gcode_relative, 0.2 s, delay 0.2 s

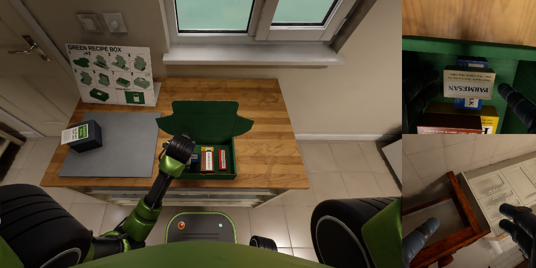R -128 -236 705, -76 -35 -55, 17 -92 36, 79, tips 0 -49 145, 12 48 146, -12 47 147. L 402 64 875, 0 1 -100, 100 -2 0, 76, tips 0 47 145, 12 -46 147, -12 -46 147. Base. Head 0 60. Camera 97 0 1597, 50 0 -87, 0 -100 0

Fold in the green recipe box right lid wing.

T1 G91 G1 X0.0 Y0.0 Z0.0 A0.0 B0.0 C0.0 S78.9
T2 G91 G1 X0.7 Y-0.3 Z33.0 A0.0 B0.0 C0.0 S77.5
